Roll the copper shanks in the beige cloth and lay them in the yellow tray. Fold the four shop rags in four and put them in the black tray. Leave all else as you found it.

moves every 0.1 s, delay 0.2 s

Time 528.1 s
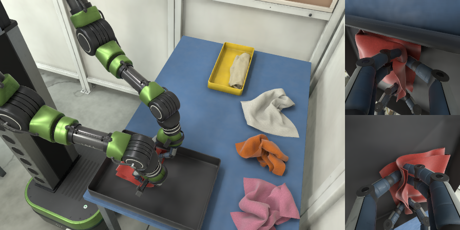C549 R477714365472591530414462535008t500487644i512513646m488511646e396637376 L487714389459591498586537465009t500513644i512487646m488487646e435632455

R502498499499500499500i500501500m500502500 Lt500503500m500499500
R502498500 L502499500
R502498500 L502499500
L501499500
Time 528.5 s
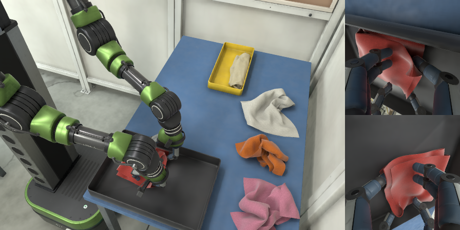C549 R478713364472591530414462535035t500473645i512525646m488525646e396637376 L488714388460591498586537465034t500526645i512475646m488475647e436632454

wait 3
Lt500501501
hold
R499499501
hold
hold
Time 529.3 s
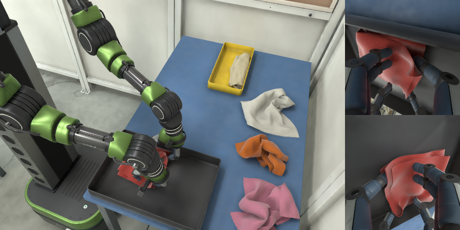C549 R478713364473592529414463535035t500473645i512525646m488525646e397637376 L488713388460591498586537465035t500526646i512475646m488475646e436631454

R501494500 L502494500500501500500
R504489499 L504487499t500501500
R506480498500501499500 L507477500499501498500
R506474499500501497500 L508469502498500496500t500500499
R504469500499500495500 L507464506497500493500
R500466501497500492500 L505461509496500490500t500499500
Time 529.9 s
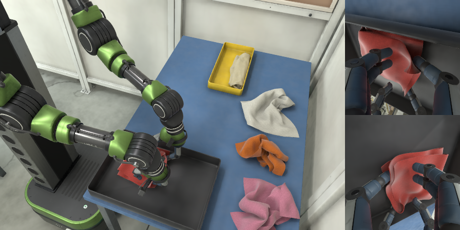C549 R480710364473592529414463535035t500473645i512525646m488525646e397637376 L490710388460592498586537465035t500527646i512475646m488475646e436631454

R498465502496500490500 L503460511496500489500
R496465503496500490500 L502461513495500488500
R496465503496500490500 L503463515495500488500
R496466503496500490500 L505466518496500489500
